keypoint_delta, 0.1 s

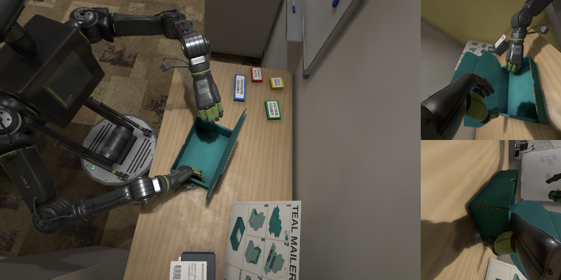R -19 862 165, 66 69 -29, 40 0 92, 3, tips 17 43 123, 20 61 124, 4 61 125, -12 61 121, -28 61 109. L 19 692 377, 24 97 -11, -13 14 98, 35, tips 15 -21 125, 21 -71 125, 4 -72 125, -12 -72 121, -28 -74 109. Base. Camera 1689, 4 93 37, 100 -4 0

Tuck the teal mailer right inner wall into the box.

R499513500503496503499497495t503535479i500484493m500489495r501495498l500499500 L509455480450507495488503497t500500500i500500500m500500500r500500500l500500500 B500500500
